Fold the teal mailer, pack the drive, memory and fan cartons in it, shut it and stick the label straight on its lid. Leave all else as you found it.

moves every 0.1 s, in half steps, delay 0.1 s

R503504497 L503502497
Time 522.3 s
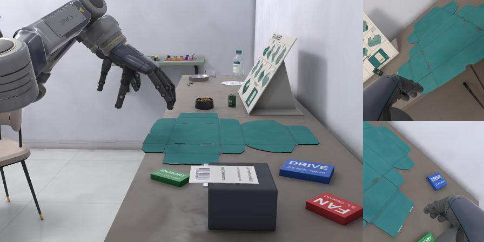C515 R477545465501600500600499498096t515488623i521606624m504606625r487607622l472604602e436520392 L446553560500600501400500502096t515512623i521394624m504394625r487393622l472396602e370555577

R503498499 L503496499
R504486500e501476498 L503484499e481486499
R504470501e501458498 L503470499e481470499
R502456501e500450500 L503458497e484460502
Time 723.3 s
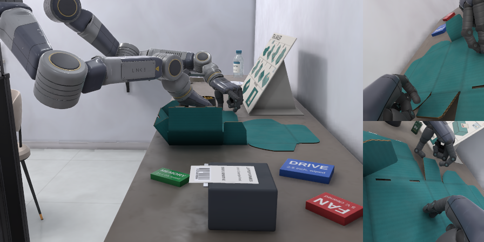C515 R506579521500600505572497569096t515490623i523606624m506606625r490540566l478539560e438529440 L537579567519594472448534578030t516484607i516422607m506456574r490460566l478461560e443537625

hold
hold
Rt502502501
Rt502502501
hold
hold
Rm501503500
hold
hold
hold
hold
hold
hold
Rm501503501
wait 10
Rm500503500
hold
hold
hold
Rm501503501
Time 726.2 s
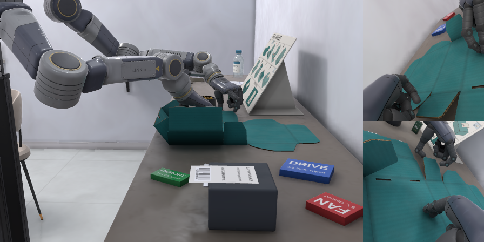C515 R506579521499600505572497569096t515490623i523606624m506606625r490540566l478539560e438528440 L537579567519594472448534578030t516484607i516422607m506456574r490460566l478461560e443537625

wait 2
L501504486e506492502
L503504471
L505502461
L504494457502502501500
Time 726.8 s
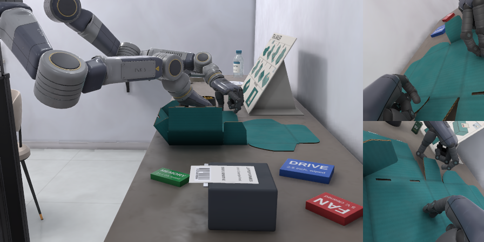C515 R506579521500600505572497569096t515490623i523606624m506606625r490540566l478539560e438528440 L538579563518594472448534578030t516484607i516422607m506456574r490460566l478461560e444537624

L503480460507502503500
L501468464512500507500
L501470460515500510500
L501476453517500511500
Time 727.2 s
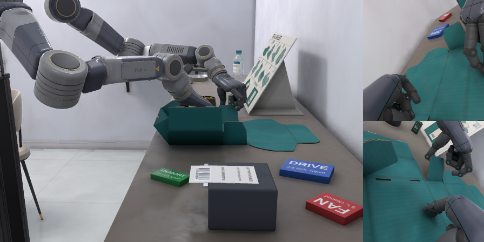C515 R506579521500600505572497569096t515490623i523606624m506606625r490540566l478539560e438528440 L538573554515596478448526581030t516484607i516422607m506456574r490460566l478461560e449533622

L499488448515500510500e542454480
L497498447512500507500
L499508448507500505500
L500518451
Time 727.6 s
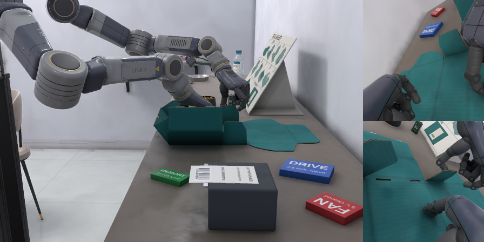C515 R506579521500600505572497569096t515490623i523606624m506606625r490540566l478539560e438529440 L538571543508599488446514583030t516484607i516422607m506456574r490460566l478461560e458524618

L498530456
L498536462
L500536472
L500528485
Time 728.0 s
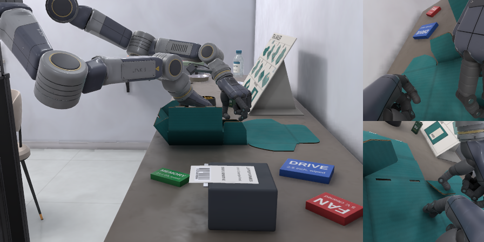C515 R506579521500600505572497569096t515490623i523606624m506606625r490540566l478539560e438529440 L537577534507599489446514583030t516484607i516422607m506456574r490460566l478461560e460525611

Rm501503501 L501506503
L502482516
L503468531e500480528
L502468544e497480535
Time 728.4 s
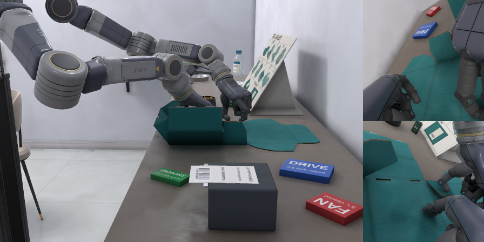C515 R506579521500600505572497569096t515490623i523606624m506607625r490540566l478539560e438529440 L537576535508599489446514583030t516484607i516422607m506456574r490460566l478461560e460526610

L503476553498500499500e490490537
L503486557496500499500e483500536
L503494551493500497500
L502500539491500494500
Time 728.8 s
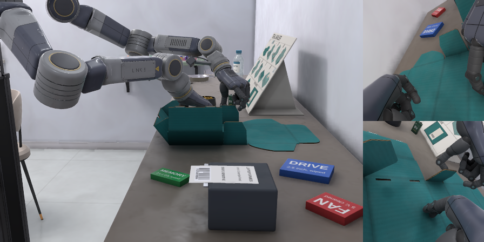C515 R506579521500600505572497569096t515490623i523606624m506606625r490540566l478539560e438528440 L538570547509599487446516583030t516484607i516422607m506456574r490460566l478461560e458524618

Rm500503501 L500502522
L502502507498500499500
hold
hold
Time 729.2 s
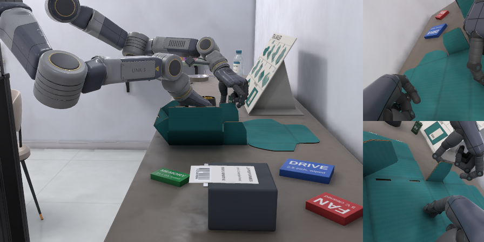C515 R506579521500600505572496569096t515490623i523606624m506606626r490540566l478539560e438529440 L538570551511598483447520582030t516484607i516422607m506456574r490460566l478461560e454527621

L500504500
hold
Rm501504500
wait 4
Rt503502500
hold
hold
Rm500503500
hold
hold
hold
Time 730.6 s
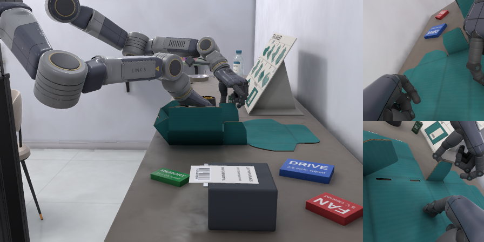C515 R506579521499600505572497569096t515490622i523606624m506607625r490540566l478539560e438528440 L538570550511598483447520582030t516484607i516422607m506456574r490460566l478461560e454527621

Rm500502501
hold
hold
hold
Rt502502501
hold
Rm501502501
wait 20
Rm500502500
hold
hold
hold
hold
Rm501501501
hold
hold
Rm501501502
hold
hold
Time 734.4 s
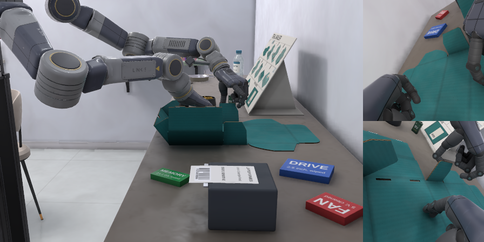C515 R506579521499600505572497569096t515490623i523606624m506606625r490540566l478539560e438528440 L538570551511598483447520582030t516484607i516422607m506456574r490460566l478461560e454527621

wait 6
Rt502502500
hold
hold
Rm500501500
hold
Rt503502500
hold
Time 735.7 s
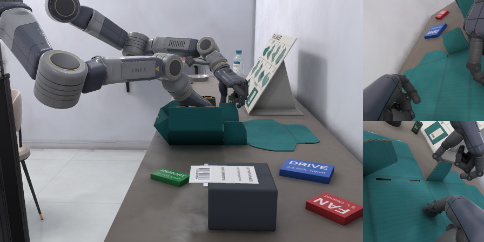C515 R506579521499600505572497569096t515490622i523606624m506607625r490540566l478539560e438528440 L538570550511598483447520582030t516484607i516422607m506456574r490460566l478461560e454527621

hold
Rt503502501
Rm500500502
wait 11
L491486516502500501500
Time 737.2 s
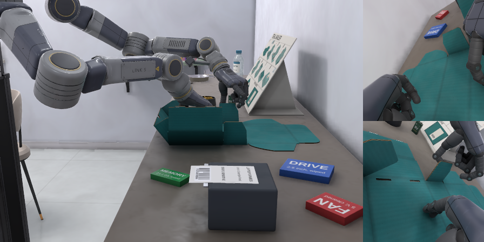C515 R506579521500600505572497569096t516490622i523606624m506606625r490540566l478539560e438528440 L538570550511598483447520582030t516484607i516422607m506456574r490460566l478461560e454527621

L479470532
L465474555503500503500
L455488570505500504500e463492556
L449502579507500505500
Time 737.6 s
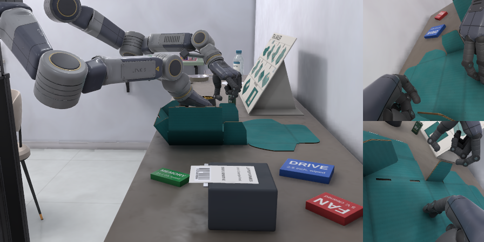C515 R506579521500600505572497569096t516490622i523606624m506607625r490540566l478539560e438528440 L532565559510598485446518582030t516484607i516422607m506456574r490460566l478461560e450526628

L449512581507500505500
L449518579507500505500
Rm501501501 L451522575507500505500e448504539
L456540567505502504500
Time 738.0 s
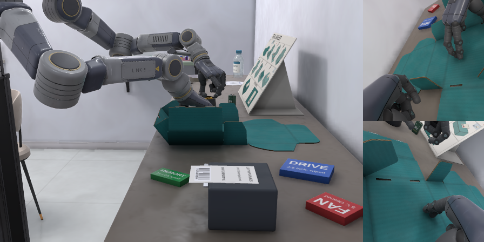C515 R506579521500600505572497569096t516490622i523606624m506606625r490540566l478539560e438528440 L520567577508599490445512583030t516484607i516422607m506456574r490460566l478461560e438528639

L464558557504502506500
L479564532
L491558512
L498534499502500501500
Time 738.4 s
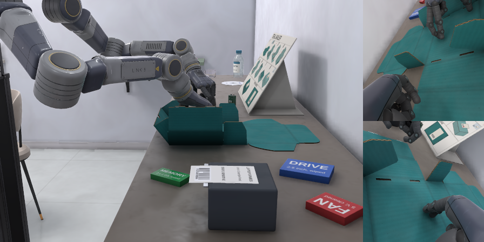C515 R506579521500600505572497569096t516490622i523606624m506606625r490540566l478539560e438529440 L513578587505600492446509584030t516484607i516422607m506456574r490460566l478461560e428533642

L501512498
hold
L500502500
hold
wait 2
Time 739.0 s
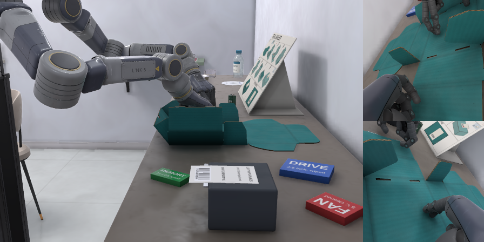C515 R506579521500600505572497569096t516490622i523606624m507606625r490540566l478539560e438528440 L513581587505600493446508584030t516484607i516422607m506456574r490460566l478461560e427534641

hold
hold
Rm500501500
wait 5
Rm500500502
hold
hold
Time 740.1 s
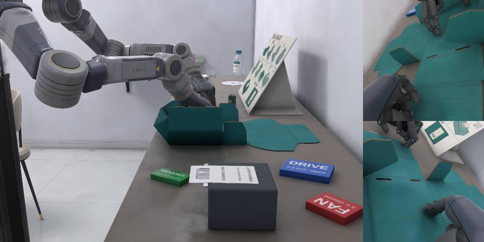C515 R506579521499600505572497569096t516490622i523606624m506607625r490540566l478539560e438528440 L513581587505600493446508584030t516484607i516422607m506456574r490460566l478461560e427534641

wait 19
Rm501500501
hold
hold
hold
hold
hold
hold
hold
hold
hold
hold
hold
hold
hold
Rm500500502
hold
hold
hold
Rm500500501
hold
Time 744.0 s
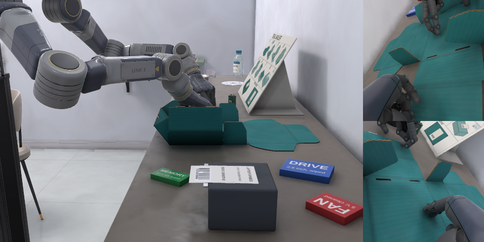C515 R506579521500600505572496569096t516490622i523606624m506606626r490540566l478539560e438529440 L513581587505600493446508584030t516484607i516422607m506456574r490460566l478461560e427534641

hold
hold
hold
hold
hold
Rm501500500
hold
hold
Rm500500501
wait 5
Rm500500502
hold
hold
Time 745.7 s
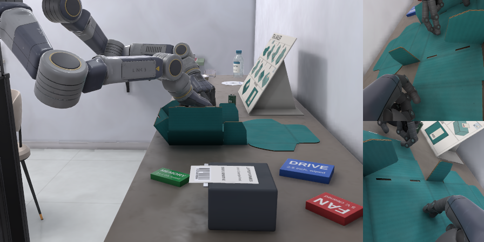C515 R506579521500600505572497569096t516489622i523606624m506606625r490540566l478539560e438528440 L513581587505600493446508584030t516484607i516422607m506456574r490460566l478461560e427534641

hold
L500504500
L501514498
L500522494
L501516487e503498499
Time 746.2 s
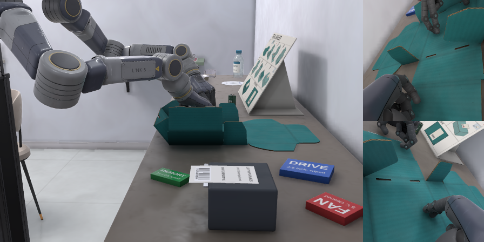C515 R506579521500600505572497569096t516489622i523606624m506606625r490540566l478539560e438528440 L513583587505600493446508584030t516484607i516422607m506456574r490460566l478461560e427535641

L500508483e506494502
L501506481
L500504483
Rm501500501
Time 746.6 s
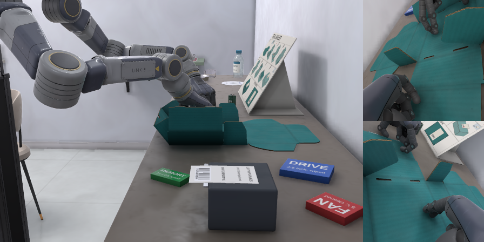C515 R506579521500600505572497569096t515490622i523606624m506606625r490540566l478539560e438529440 L513583584505600494446508584030t515485607i516422607m506456574r490460566l478461560e428535640

L500502489t502499500
L500498489498500499500
L500492489496500499500t503498499
L499490491
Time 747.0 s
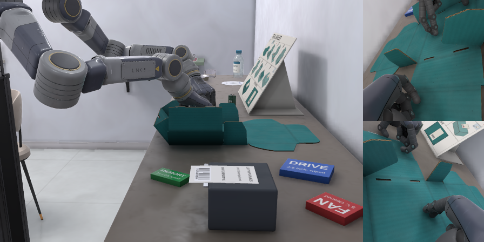C515 R506579521500600505572496569096t515489622i523606624m506606625r490540566l478539560e438529440 L513583584505600493446508584032t514486608i516422607m506456574r490460566l478461560e428535640

L498488488496500499500t504497498
L499484487494500498500
L498480484493500497500
L498480482493500497500
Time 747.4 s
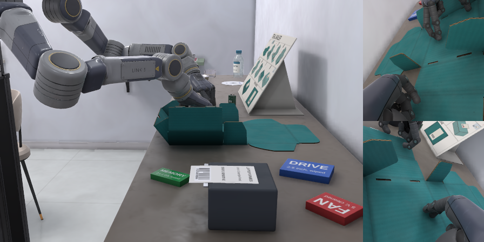C515 R506579521500600505572496569096t515489622i523606624m506606625r490540566l478539560e438529440 L513579584507599490446512583031t515485607i516422607m506456574r490460566l478461560e427535641

Rm501501501 L499480480494498498500t504497499
L498480478494498498500
L497480475493500497500
L498482473493500497500t504498499
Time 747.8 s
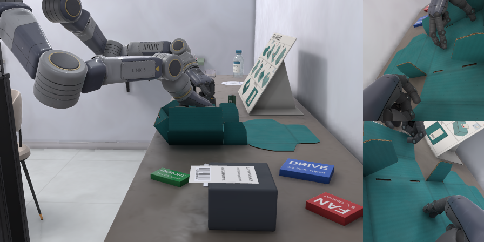C515 R506579521500600505572496569096t515489622i523606624m506606625r490540566l478539560e438529440 L513574582510599487446516582030t515484607i516422607m506456574r490460566l478461560e426535641

L498486473493500497500
L498488471493500497500e499498502
Rm502501500 L497490469493500495500
L497492471493500495500
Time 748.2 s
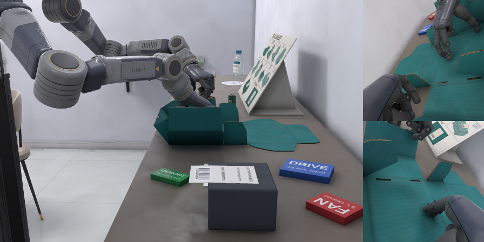C515 R506579521500600505572497569096t515489622i523606624m506606625r490540566l478539560e438529440 L513569577512598482447522582028t517482606i516422607m506456574r490460566l478461560e426535641

L498492478493500497500t502501500
Rm501501501 L499490497494500498500t501501500
L500492515495500496500t500501500
L502498529493500495500t499501500
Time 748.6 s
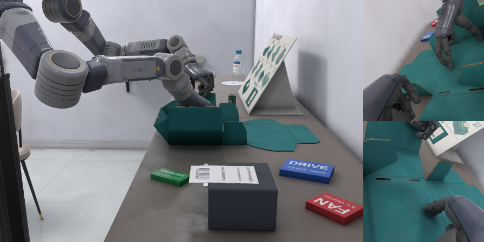C515 R506579521499600505572497569096t516489622i523606624m507607624r490540566l478539560e438528440 L513567575515596478448527581029t519483606i516422607m506456574r490460566l478461560e425537640

Rm501501502 L501506535493500495500
L500520532495500496500t498501500
Rm500501502 L502532527
L502538522498500499500
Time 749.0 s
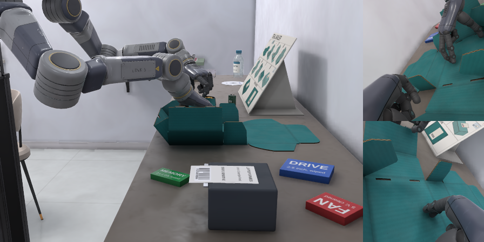C515 R506579521500600505572497569096t516490622i523606624m507607625r490540566l478539560e438528440 L513569581518595473449532580030t517484607i516422607m506456574r490460566l478461560e421539640

L501538524498500499500t499501500e490506498
L501532520498500499500t499500500
L502524516498500499500
L502514507
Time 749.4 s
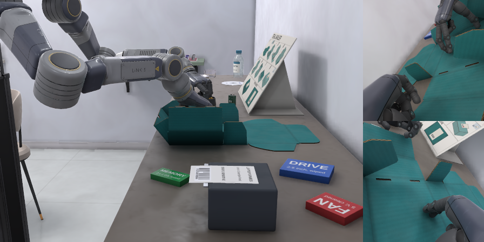C515 R506579521500600505572496569096t516490622i523606624m506607626r490540566l478539560e438528440 L513576586519594472449534579030t516484607i516422607m506456574r490460566l478461560e418542639

Rm501501501
L500504500
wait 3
Rm501501500
hold
hold
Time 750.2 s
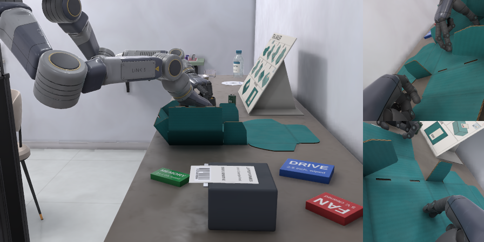C515 R506579521500600505572497569096t516490622i523606624m506607625r490540566l478539560e438528440 L513577587519594472449534579030t516484607i516422607m506456574r490460566l478461560e418543638

Rm500500501
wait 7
Rm501500502
hold
hold
hold
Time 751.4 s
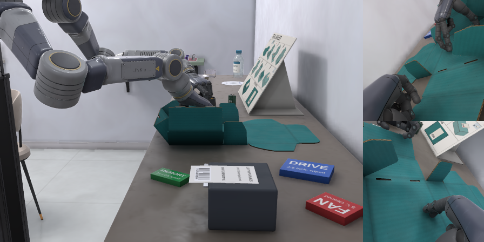C515 R506579521500600505572497569096t516490622i523606624m506607625r490540566l478539560e438528440 L513577587519594472449534579030t516484607i516422607m506456574r490460566l478461560e418543638

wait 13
Rm500500501
hold
hold
Rm501500500
hold
hold
hold
hold
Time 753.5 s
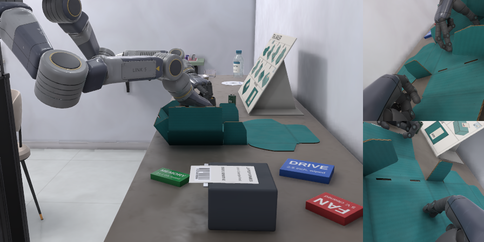C515 R506579521499600505572497569096t516489622i523606624m506607624r490540566l478539560e438528440 L513577587519594472449534579030t516484607i516422607m506456574r490460566l478461560e418543638

Rm500500502
hold
hold
hold
hold
hold
hold
hold
hold
Rm501499501
hold
hold
hold
Rm501499502
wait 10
Rm500500501
L501506492
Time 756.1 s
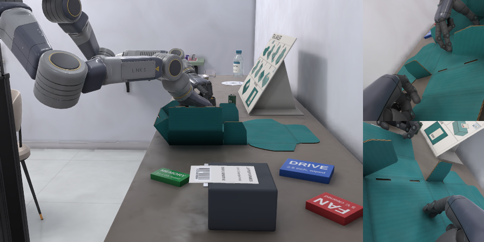C515 R506579521500600505572496569096t516489622i523606624m506606625r490540566l478539560e438528440 L513577587519594472449534579030t516484607i516422607m506456574r490460566l478461560e418543638

L500512478
L496510466
Rm501500501 L496498462
L497480464502500501500
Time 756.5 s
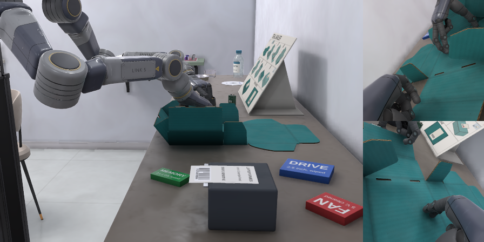C515 R506579521500600505572497569096t516489622i523606624m506606625r490540566l478539560e438528440 L512578581519594472449534579030t516484607i516422607m506456574r490460566l478461560e418544637

L498460471e517478517
L500448474503500503500
L501446470507500505500
L501450464510500506500
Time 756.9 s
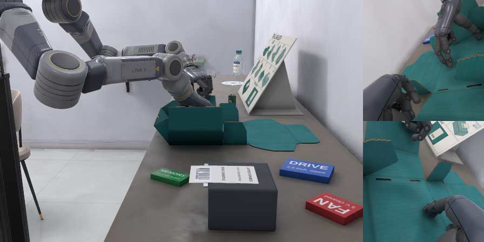C515 R506579521500600505572497569096t516489622i523606624m506606625r490540566l478539560e438529440 L512569575517595474448531580030t516484607i516422607m506456574r490460566l478461560e421540639

L500458457510500506500
L500464452509500506500
L499466448509498506500t501500500e551456501
L499474444510498506500
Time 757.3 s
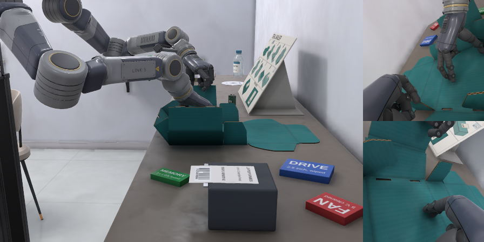C515 R506579521500600505572497569096t516489622i523606624m506606625r490540566l478539560e438529440 L512559566512597481447523582030t516484607i516422607m506456574r490460566l478461560e430533641

L498482441509500506500
L498488439507500505500
L499492437507500505500
L499500437507500505500t502498499
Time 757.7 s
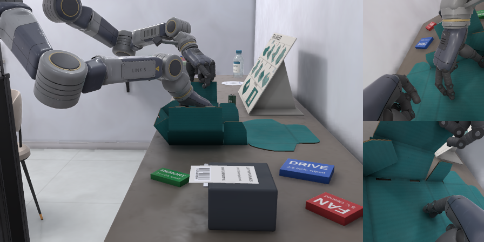C515 R506579521500600505572497569096t516489622i523606624m506606625r490540566l478539560e438528440 L511554553509599488446515583031t515485607i516422607m506456575r490460566l478461560e442525638

L499510437507500505500e546478466
L501514444505498504500t503497499
L501514455m500501500
L500506485
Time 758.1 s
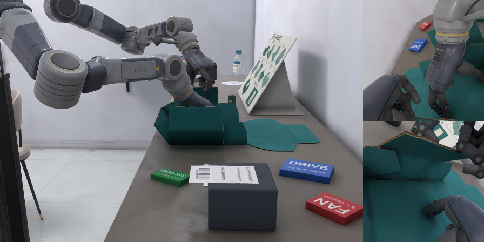C515 R506579521500600505572497569096t516489622i523606624m506606625r490540566l478539560e438528440 L511555540505600493446509583029t516483607i516422607m506456574r490460566l478461560e452521630

L499496523498500499500
L501492556494500498500
L503498579490500494500t500501500e446516550
L505508590488500493500e433524551
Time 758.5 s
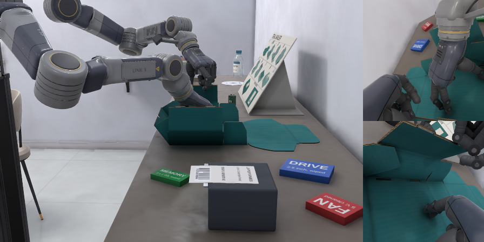C515 R506579521500600505572497569096t516490622i523606624m507607625r490540566l478539560e438528440 L511554547507599490446512583028t517483607i516422607m506457574r490460566l478461560e449523632

L504518594488500493500t499501500e428530540
L504512583488500493500m500499501e434528530
L502498565490500494500e453516520
L503478542493500495500e476498516
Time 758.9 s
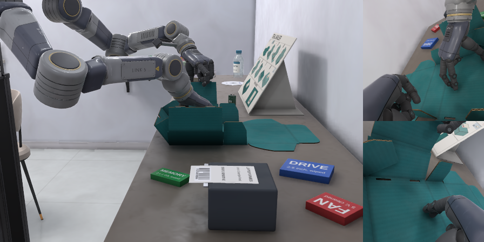C515 R506579521500600505572497569096t516490622i523606624m506607625r490540566l478539560e438528440 L512555565513597480447524581030t516484607i516422607m506456574r490460566l478461560e434529641

Rm500499501 L503460520e501480513
L502462507
L500484500
hold
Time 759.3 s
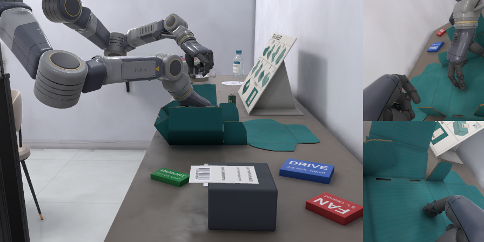C515 R506579521500600505572497569096t516490622i523606624m506607625r490540566l478539560e438528440 L512548569515597478447526581030t516484607i516422607m506456575r490460566l478461560e431528644

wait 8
Lt500500501i500500501
Lt501503506i500495508m500500507
Lt502511514i502485516m499492529
Lt500521515i504475513m499464546
Lt498524509i505477506m501441539
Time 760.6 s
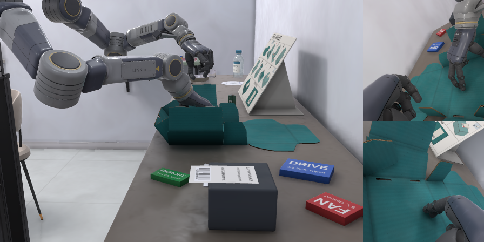C515 R506579521500600505572497569096t516489622i523606624m506607625r490540566l478539560e438528440 L512548569515597478447526581038t517488615i516414618m506456587r490460566l478461560e431527644

Lt499515502i506491501m501449518
Lt499506500m501477502
Lt499503499m500491499
Li500500501
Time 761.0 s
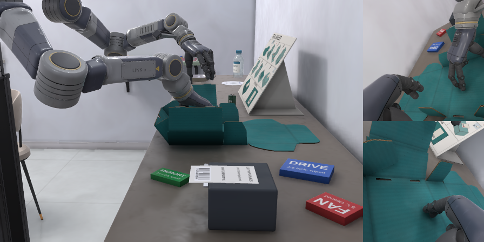C515 R506579521500600505572497569096t516489622i523606624m506607625r490540566l478539560e438528440 L512548569515597478447526581096t516511623i523394624m506398626r490460566l478461560e431527644

hold
hold
hold
Rm501499502
